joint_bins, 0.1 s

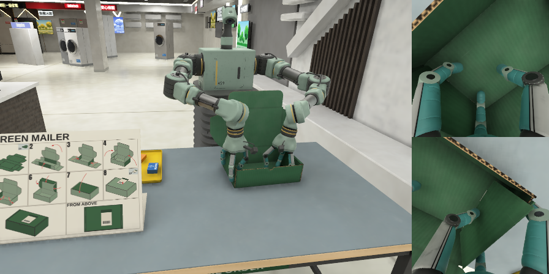R joints 85 18 -99 68 -112 92 -69, 581 -94 44, -6 9 -99, 0 -100 -9, 80, tips 0 -10 148, 58 34 147, -58 34 147. L joints 82 23 -98 76 -111 82 -69, 567 87 22, 0 -19 -98, -13 -97 19, 69, tips 0 42 146, 40 -21 147, -36 -19 146. Torso joints 325. Base. Camera 1437 -387 553, -90 18 -39, 19 98 2

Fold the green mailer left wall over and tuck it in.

129 127 127 125 129 130 125 112 128 128 128 128 128 128 129 127 128 128 128 128 127 129 128 126 118 128 128 128 128 128 128 127 127 128 128 128 128 128
